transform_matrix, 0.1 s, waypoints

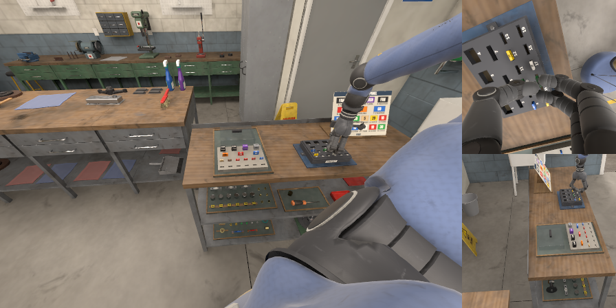R 333 -853 88, 0 1 -100, -56 83 1, 0, tips 0 -12 159, 15 9 160, -15 6 160. Base. Head -37 40. Camera 119 -61 612, 61 -46 -65, -61 -80 0
matrix: -0.826 -0.563 -0.004 0.333 -0.563 0.826 0.009 -0.853 -0.002 0.009 -1.000 0.088; gripper: 0.000; thumb: 0.000 -0.012 0.159; index: 0.015 0.009 0.160; middle: -0.015 0.006 0.160
base: 0.000 0.000 0.000
head: -0.650 0.700

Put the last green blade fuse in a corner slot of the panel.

matrix: -0.823 -0.568 0.022 0.298 -0.568 0.823 -0.016 -0.910 -0.009 -0.026 -1.000 0.088; thumb: 0.000 -0.010 0.157; index: 0.015 0.006 0.159
base: 0.000 0.001 0.000
head: -0.631 0.703
